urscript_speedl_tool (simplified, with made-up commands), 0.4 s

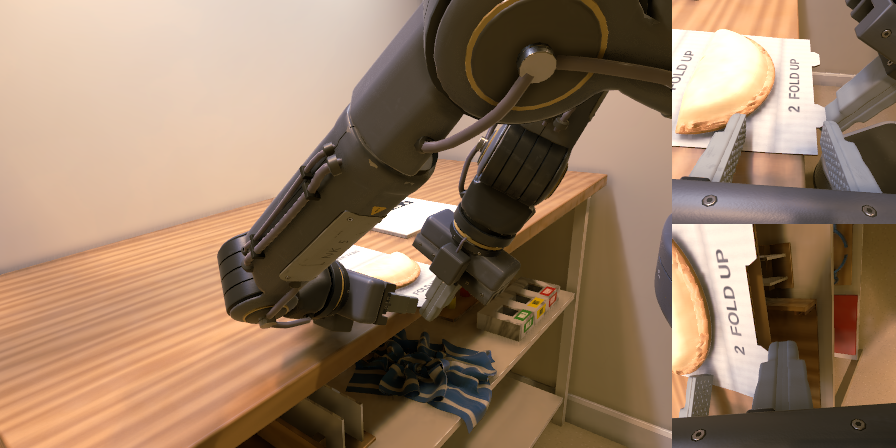R 109 296 561, -34 89 32, 65 47 -60, 0. L 54 279 566, 61 44 66, 73 1 -68, 56. Base. Camera 295, -1 30 95, 100 5 0

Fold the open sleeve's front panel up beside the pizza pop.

right: speedl(in_tool([0.001, -0.049, -0.046, 0.00, 0.00, 0.00]), a=5)
right: rq_move(254)
left: speedl(in_tool([0.000, 0.000, 0.000, 0.00, 0.00, 0.00]), a=5)
left: rq_move(125)
set_base([0.000, 0.000, 0.000])
